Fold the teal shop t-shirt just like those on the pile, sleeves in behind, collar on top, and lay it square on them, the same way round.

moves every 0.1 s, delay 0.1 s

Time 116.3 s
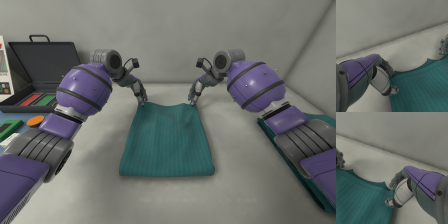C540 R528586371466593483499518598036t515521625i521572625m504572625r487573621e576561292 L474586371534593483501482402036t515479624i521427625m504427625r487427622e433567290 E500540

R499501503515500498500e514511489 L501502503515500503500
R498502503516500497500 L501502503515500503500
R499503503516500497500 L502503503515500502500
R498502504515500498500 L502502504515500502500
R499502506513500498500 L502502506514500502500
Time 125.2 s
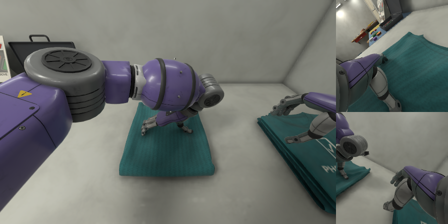C540 R575562311483593533499467594060t515509625i521584625m504584625r487584621e623508210 L501597333499600500600501492096t515537606i521370607m504369608r487369604e463529300 E500540

L500502500
L500502500
L500502500
L500502500
L500503500
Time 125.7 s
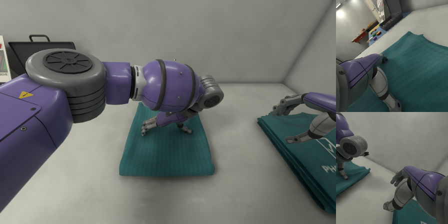C540 R575562311483593533499467594060t515509625i521584625m504584625r487584621e623508210 L501597333499600500600501492096t515537606i521370607m504369608r487369604e463530300 E500540

Lt500499501
Lm500501500
L500502500
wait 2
Li500500501
L500503500
Li500501501
Lm500501501
L500502500500501499500
L500503500500503499500
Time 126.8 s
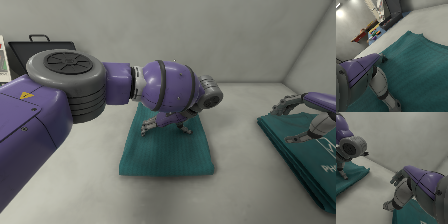C540 R575562311483593533499467594060t515509625i521584625m504584625r487584621e623508210 L501598333499600500600501492096t515536606i521370607m504369608r487369604e463530300 E500540

L500503499500506500500
L500503498500509500500
L500503498499511500500t498499501
L500503497499513500500
L500503497500514500500i501502501m501501502
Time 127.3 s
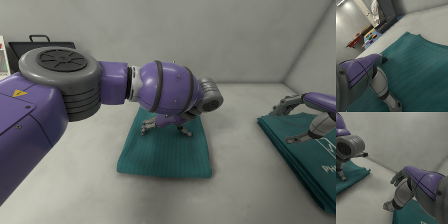C540 R575562311483593533499467594060t515509625i521584625m504584625r487584621e623508210 L501598333500600500598500482096t517537606i520370607m503369608r487369604e461529300 E500540

L500503497500515499500t497499501
L500503497500515499500i502502501
L500503497500515500500m502502501
L501503497500514500500t497499500
L500503497499514500500
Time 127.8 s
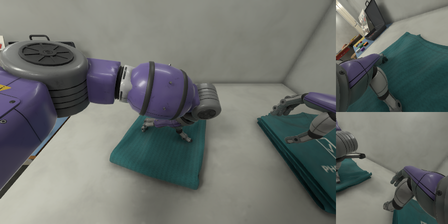C540 R575562311483593533499467594060t515509625i521584625m504584625r487584621e623508210 L501598331500600501590501457096t516537606i521371607m504370608r487369604e457527300 E500540

L500503497499515499500t497499501
L500503497500515499500
L500503497500514500500
L500503497499513500500
L500503497499511500500
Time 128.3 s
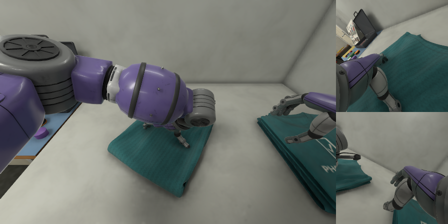C540 R575562311483593533499467594060t515509625i521584625m504584625r487584621e623508210 L501598330500600501578501438096t515536606i522371607m504370608r487369604e452525300 E500540

L500503498499508500500t497499501i500501501
L500504499500506499500
hold
hold
Li500501501
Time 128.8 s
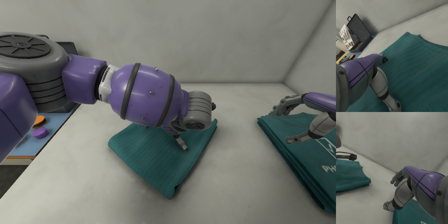C540 R575562311483593533499467594060t515509625i521584625m504584625r487584621e623508210 L501598329501600501572500431096t515536606i521370607m504370608r487369604e449525300 E500540

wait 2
Li501501501
L500503499m501501502
L500503499499503500500t498499500
L500503499499504500500
L500503498499506500500
L500503497500508500500
L500503497500510500500m500502501
L501503496499512499500t499499501m500503501
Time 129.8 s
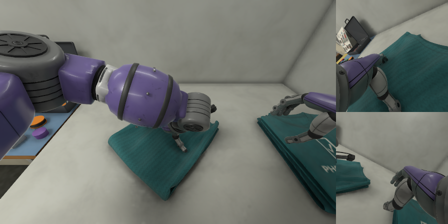C540 R575562311483593533499467594060t515509625i521584625m504584625r487584621e623508210 L501598328500600501567501426096t514536606i521370607m504369608r487369604e448524300 E500540

L501503495499514499500
L500503495499515500500
L500503495499516500500
L500503494499516499500m501502501
L500503494499516499500t500499501
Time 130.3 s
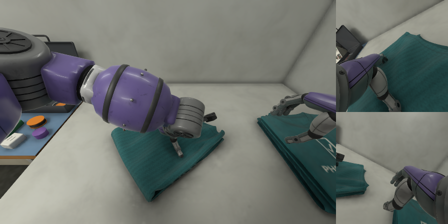C540 R575562311483593533499467594060t515509625i521584625m504584625r487584621e623508210 L501598326500600501549501413096t514536606i521370607m504370608r487369604e443523299 E500540

L500504494499516500500
L500503494500516500500
L500503494499516500500
L500503494499516500500
L500503494499516500500
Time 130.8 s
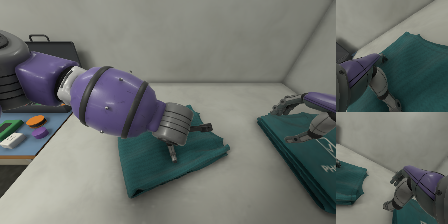C540 R575562311483593533499467594060t515509625i521584625m504584625r487584621e623508210 L501598324501600501524501403096t516536606i521370607m504370608r487369604e437522298 E500540

L500503494499516499500t498499501
L499503494499516499500
L499504494499516500500m501502502
L500504494499516500500
L500503494499516500500
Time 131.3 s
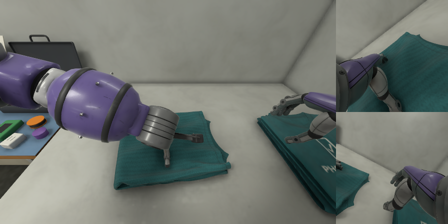C540 R575562311483593533499467594060t515509625i521584625m504584625r487584621e623508210 L501598321501600500498500400096t516536606i521370607m504369608r487369604e429521296 E500540

L500503494499516500500m502503502
L500504494499516500500
L500504494499516500500i501502501
L499503494499516500500i501502500
L499503493499517500500
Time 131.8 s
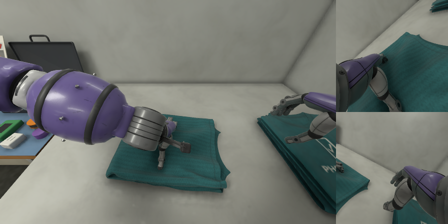C540 R575562311483593533499467594060t515509625i521584625m504584625r487584621e623508210 L501598319501600500475500403096t516536606i521370607m504369608r487369604e423521293 E500540

L499504493499517500500t497499500
L500504494499516500500t497499501m501502501
L500503494499515500500
L500503494499516500500i500501501
L499504494499516500500
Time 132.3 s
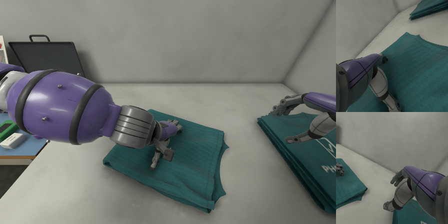C540 R575562311483593533499467594060t515509625i521584625m504584625r487584621e623508210 L501598316501600500448501415096t514536606i521371606m504370608r487369604e418521290 E500540

L499504494499516500500
L499503494499516500500i501500502
L499503494499516500500m500502502
L500503494499516500500t499499501
L500503494500516500500t499499500
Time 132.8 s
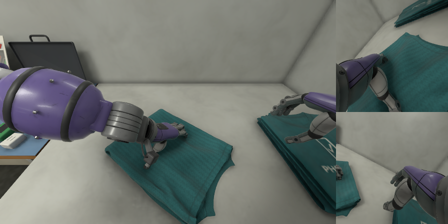C540 R575562311483593533499467594060t515509625i521584625m504584625r487584621e623508210 L501598313501600499427500432096t514536606i521370607m504370608r487369604e414519288 E500540

L499503494500516500500
L499504494499516501500m501502501
L499503494499516501500i501501500
L500503494499516500500t499499501
L500503494499516500500
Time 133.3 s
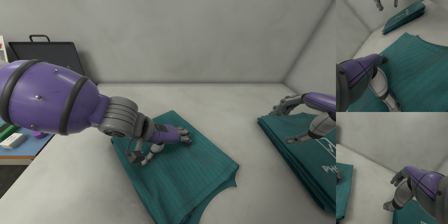C540 R575562311483593533499467594060t515509625i521584625m504584625r487584621e623508210 L501598311501600499412500453096t515536606i521370607m504370608r487369604e415514287 E500540

L500503495500516501500i501501500
L500503495500516501500
L499504494500516501500
L499503494499516500500m502501501
L499503494499516500500i501501501
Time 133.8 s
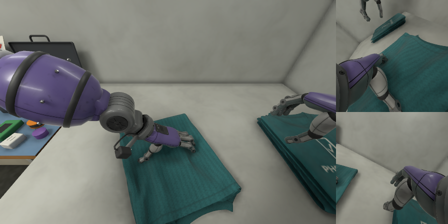C540 R575562311483593533499467594060t515509625i521584625m504584625r487584621e623508210 L501598308501600499402501478096t515536606i521371607m504370608r487369604e417510287 E500540

L500503494499515500500
L500504495500514501500
L499504496500512501500t500500501
L499503496500510500500m501501501
L499503496499508500500
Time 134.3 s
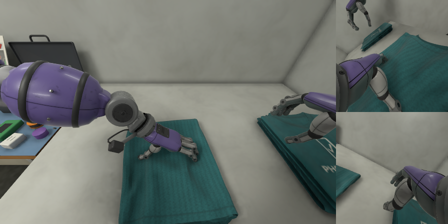C540 R575562311483593533499467594060t515509625i521584625m504584625r487584621e623508210 L501598306500600499400501502096t515536606i521371607m504370608r487369604e413520288 E500540

L499503498499506501500t498499500
L499504499500504501500i501500501
L500504499
hold
Lt498499501
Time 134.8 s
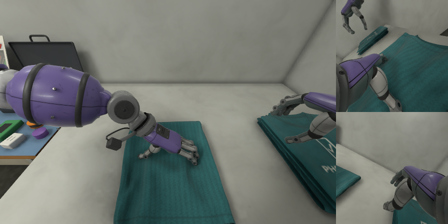C540 R575562311483593533499467594060t515509625i521584625m504584625r487584621e623508210 L501598305501600498400501509096t516537606i521370607m504370608r487369604e413522288 E500540

Lt498499501m500501501
hold
Lt497499501
hold
Li501501500
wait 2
Lm501500501
Li500501501
hold
Li500502501
hold
L499503499
L499503497i501501501
L500503496t497499501m501501501
L500503494
L500503492499502500500
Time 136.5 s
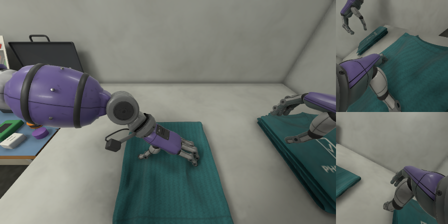C540 R575562311483593533499467594060t515509625i521584625m504584625r487584621e623508210 L501598304501600499400501509096t513536606i521370607m504369608r487369604e413522288 E500540

L499503490t500499501
L499503489t502499501
L499503489500501501500t503499501
L500503489t504499501
L500503489t505499501
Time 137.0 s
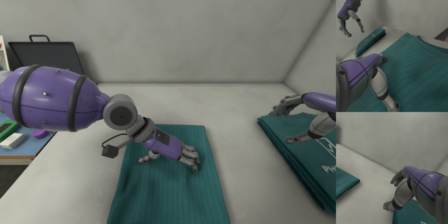C540 R575562311483593533499467594060t515509625i521584625m504584625r487584621e623508210 L501598300501600498401501511096t511536606i521371607m504369608r487369604e412522287 E500540

L499503489500501500500
L499503489t505499501
L499503489499501501500
L499503489499501501500t504499501
L499503489
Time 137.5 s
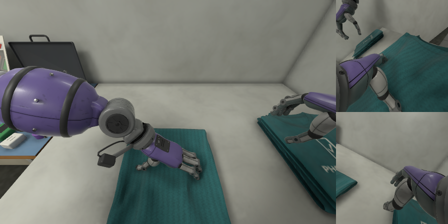C540 R575562311483593533499467594060t515509625i521584625m504584625r487584621e623508210 L501598295501600498401501512096t515537606i521370607m504369608r487369604e411520287 E500540

L499503489500501500500
L499503490
L499503489m501501500
L499503489500501501500
L499503489t502498501
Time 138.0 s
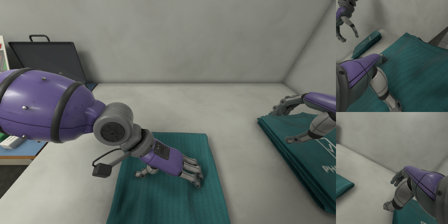C540 R575562311483593533499467594060t515509625i521584625m504584625r487584621e623508210 L501598290501600499401501513096t516537606i521370607m504370608r487369604e411519286 E500540

L499503490i501500501
L499503490499501500500m501501501
L499502492
L500503494i501501501
L500503496
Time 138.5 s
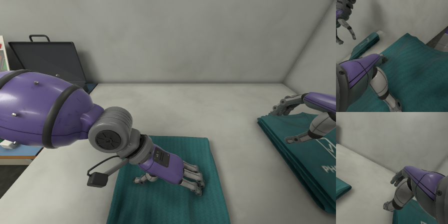C540 R575562311483593533499467594060t515509625i521584625m504584625r487584621e623508210 L501598286501600498401501514096t516536606i521370607m504370608r487369604e411518286 E500540

hold
L499503498t501499501
Lm501501501
Li501501500
L500500500500500500500
L500498499
L499497498500500501500t501499501
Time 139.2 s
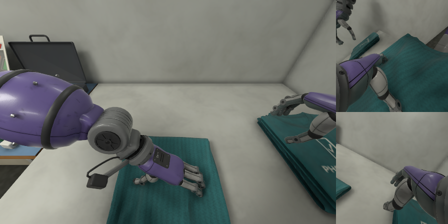C540 R575562311483593533499467594060t515509625i521584625m504584625r487584621e623508210 L501597286501600498401501514096t516537605i522370607m505370608r487369604e411518286 E500540

L499492498501500501500
L500486499501500501500i500501500m500500501
L501481500501500501500t499500500i499500500
L500480500501499501500t499501500m499499500
L497479501501494500500
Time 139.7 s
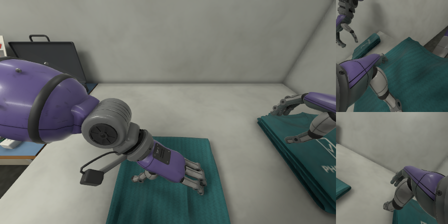C540 R575562311483593533499467594060t515509625i521584625m504584625r487584621e623508210 L501591285499600499401499513096t516536606i522371607m505370609r487369604e410515284 E500540

L494479502500488500500m499500499e486491487
L488478504500484500500m500500499e480499483
L482479506500483500500e475504479
L482482506500485500500e477505480
L485486505500489500500e482507484
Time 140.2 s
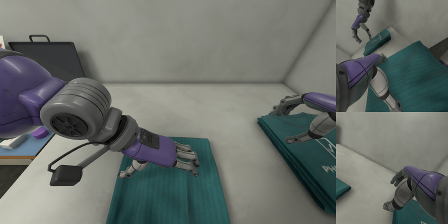C540 R575562311483593533499467594060t515509625i521584625m504584625r487584621e623508210 L496580287500600500400500490096t515537606i521371607m504370608r487369604e402512277 E500540

L491492503500494500500e490506491
Le496504497
hold
hold
hold
B496500499
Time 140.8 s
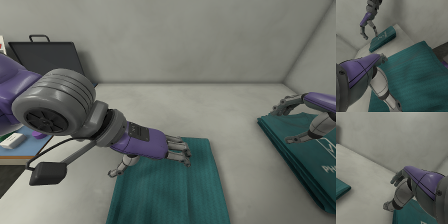C540 R575562311483593533499467594060t515509625i521584625m504584625r487584621e623508210 L492577288499600500402499482096t515537606i521371607m504370608r487369604e397515272 E500540

B488501496
L500499499 B477502493
B466504489
B456505486
B449505483
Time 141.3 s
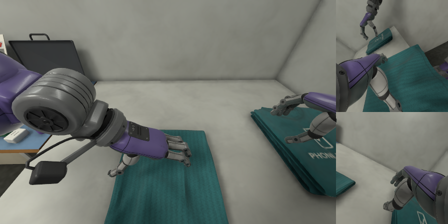C540 R575563311483593532499467594060t515509625i521584625m504584625r487584621e623508213 L492577288499600500402499483096t515537606i521371607m504370608r487369604e397514273 E500540

B442506482
B436507480
B433507479
B429508477
B430508477
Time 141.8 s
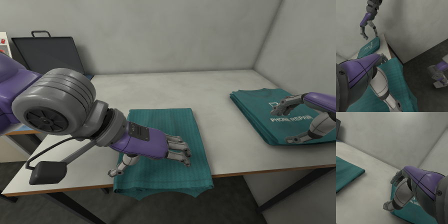C540 R575562311483593533499467594060t515509625i521584625m504584625r487584621e623508215 L492577288499600500402499483096t515537606i521371607m504370608r487369604e397514275 E500540

B431508477
B433507478
B438507480
B442506482
B451505485
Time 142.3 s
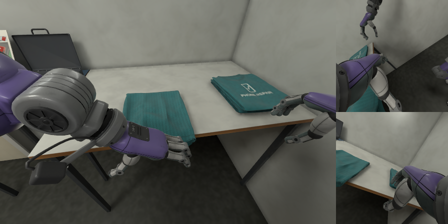C540 R575562311483593533499467594060t515509625i521584625m504584625r487584621e623508214 L492577288499600500402499482096t515537606i521371607m504370608r487369604e396514275 E500540

B460504487
B469503490
B479502493
B489501497
hold
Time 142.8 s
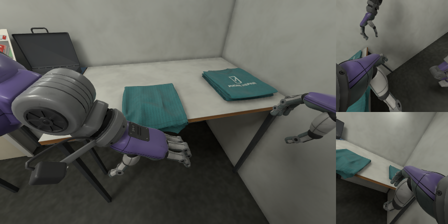C540 R575562311483593533499466594060t515509625i521584625m504584625r487584621e623508211 L492577288500600500402500482096t515537606i521371607m504370608r487369604e397515273 E500540

hold
hold
hold
hold
hold
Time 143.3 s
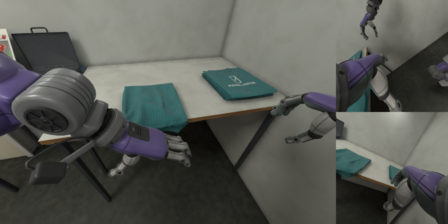C540 R575562311483593533499467594060t515509625i521584625m504584625r487584621e623508210 L492577288500600500402500483096t515537606i521371607m504370608r487369604e397514272 E500540

hold
Lt500499501i500501502m500500501
Lt500494507i500507508m500504505r500502502
Lt500486512i500515513m500511510r500508508
Lt500481513i500518513m500520514r500512511
Lt502482510i500517510m500515511r500520514
Li500511505m500511507
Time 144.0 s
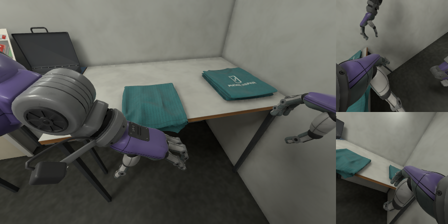C540 R575562311483593533499467594060t515509625i521584625m504584625r487584621e623508210 L492577288500600500402500482096t515524618i521383619m504380618r487376611e397514272 E500540

Lt500494502m500507503r500511506
hold
Rt500499500i500501500m500502500r500502500 Lt499498501i500501501m500504501r500503501
R499500502t500493500i500507500m500507500r500507500 L498501501500499500500t499494501i500505501m500506500r500506500
R497501505501500500500t500488500i500512500m500512500r500512500 L495503502501498499500
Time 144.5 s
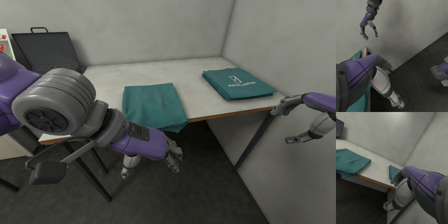C540 R575562311483593533499467594060t515509625i521584625m504584625r487585621e623508210 L492577288500600500402499482096t515512623i521395625m504394625r487393622e397514272 E500540

R494501508502499499500t500487500i500513500m500513500r500513500 L492506503501497498500t500496501m500505500r500505500
R493501510502499499500 L490508504501496497500i500501500
R491502513503499499500 L487510505502495497500
R489503515503499499500 L486511506502494497500
R487504518504498498500 L483512507502493496500
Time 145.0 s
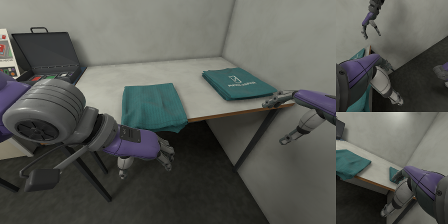C540 R572563315483592535498464593089t515495625i521599625m504599625r487600622e626514216 L488580290503600502403504477091t515506624i521401625m504400625r488400622e392519268 E500540

R486504520504498498500 L481514508502492495500
R484504522505498498500 L479515509503492494500
R482505524505498498500 L477517510504491494500
R481506524506497497500 L476518511504489494500
R481505523506497497500 L477518510504489494500
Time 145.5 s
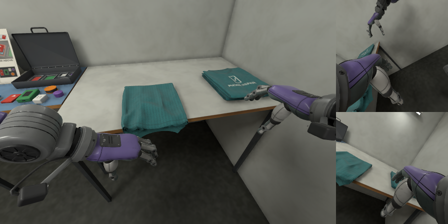C540 R564565326485590541493457590090t515495625i521599625m504599625r487600622e628535232 L478588295512599508408514463091t515506624i521401625m504400625r487400622e383528255 E500540

R481506521506498497500 L477517510504489493500
R482506520506498498500 L478515510504488493500
R483507517506497498500 L480514510504488493500
R485507514506497497500 L482513509504489493500
R487508509507498497500 L484512508504489493500
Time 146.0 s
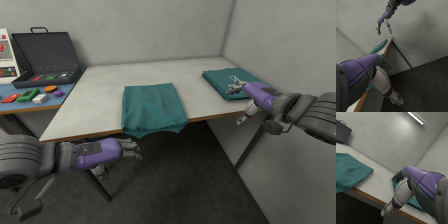C540 R555568336486586549487449585090t515495625i521599625m504599625r487600622e622555245 L468595300520596517419526448091t515506624i521401625m504400625r487400622e378536240 E500540

R489508505507499498500 L486509508504488494500
R490508502508500499500 L489506507504488494500
R490508501509501499500 L492504506504489493500
R490508500509503500500 L494503506506491494500
R491508499508503500500 L495502505508493495500
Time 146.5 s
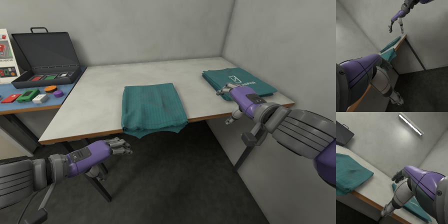C540 R549571340488579560483439578090t515495625i521599625m504599625r487600622e618565248 L461600304527592529435540435091t515506624i521400625m504400625r487400622e376539233 E500540

R490508499508503500500e490520498 L496501505510493495500
R490509498509503500500e488521497 L497500504511493494500
R489510498509503500500 L498500504511494494500
R488510497509503500500 L498500504511494494500
R488510497510504500500 L498500505512494494500
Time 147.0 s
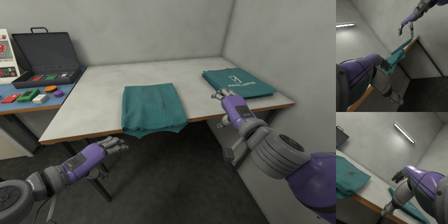C540 R544576340492568573488427567090t515495625i521599625m504599625r487600622e612576246 L459601308531582548449557435091t515506624i521400625m504400625r487400622e376541231 E500540

R488511497510504500500 L498501504512493494500
R488511498509503500500 L499501504511493495500
R488511497509503500500 L499501504511494495500
R487511496510503500500 L499501504511494495500
R487512496510504500500e479521490 L499501504511493494500
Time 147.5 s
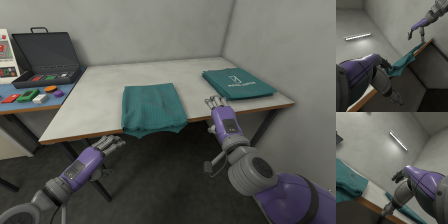C540 R538580339496556583491418556090t515495625i521599625m504599625r487600622e602590242 L458600310532569565462572443091t515506624i521400625m504400625r487400622e378547235 E500540

R486512496509503500500e479519491 L500501504511493494500
R486512495509503500500e478518490 L501502504511493495500
R486512494509503500500e478517490 L501502504511493495500
R486513494510504500500e479515492 L501501504512493495500
R486513495510504500500 L502501504511494494500
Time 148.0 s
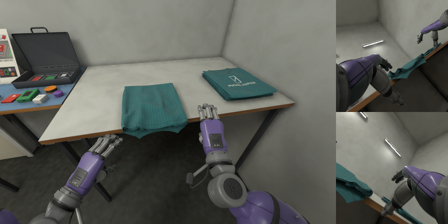C540 R531586337501542591494409542090t515495625i521599625m504599625r487600622e591600236 L458600313529551581476586455091t515506624i521400625m504400625r487400622e381556241 E500540

R486513494509503500500 L503500504511494494500
R486512494509503500500 L504500504511493495500
R486512494509503500500 L505501503510493495500
R486511494508503500500 L504500503509494495500
R487511494507502500500 L504500503509495496500
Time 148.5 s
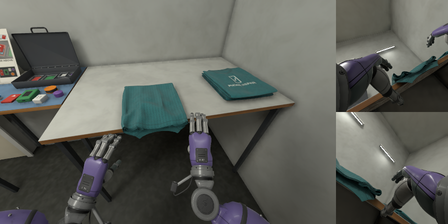C540 R524592334508524597497403524090t515495625i521599625m504599625r487600622e581605234 L459600315522529593491596473091t515506624i521400625m504400625r487400622e387567247 E500540

R488510495507502500500 L505500503508495497500
R490509496506502500500 L505500503507495497500
R491508496505502500500 L504499502506496497500
R492507496504501500500 L503500502505497497500
R494506497503501500500 L503500502505498498500
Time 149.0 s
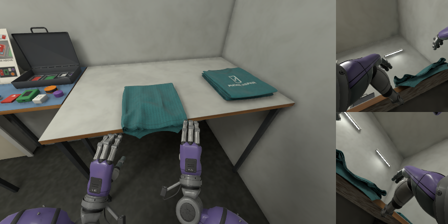C540 R518597331511512599498401513090t515495625i521599625m504599625r487600622e574608235 L461599317516514598499599486091t515506624i521400625m504400625r487400622e393575250 E500540

R495504497503501500500 L503500502504498498500
R497503498
L501500500
R500501500
hold
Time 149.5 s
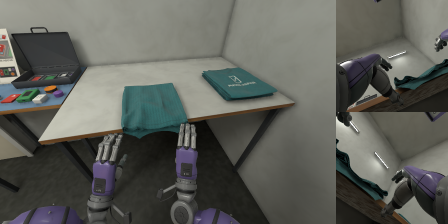C540 R516598330513508599498400508090t515495625i521599625m504599625r487600622e571608236 L462599318513508599502600491091t515506624i521400625m504400625r487400622e396578252 E500540

hold
R500500502t500495499i500503500m500505500r500505500 L501500502t500504499i500496500m500495500r500495500
R500500505 L501500505
R500500509i500504499 L502500509i500497499
R500501511 L503500512i500499500
R500501513500501501500 L504500513500499500500t500501500
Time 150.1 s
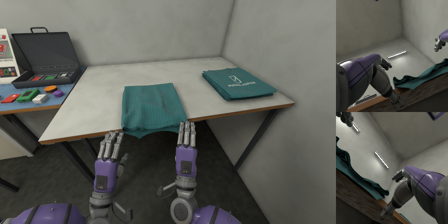C540 R516599332513508599498400508096t515490624i521603625m504604625r487605622e570608237 L463599320513508599502600491096t515510624i521397625m504396625r487395622e397578252 E500540

R500501514 L503500514
R499500514 L502500514
R500500514 L502500514
R500500513 L502501514e505499509
R500500513 L501501514
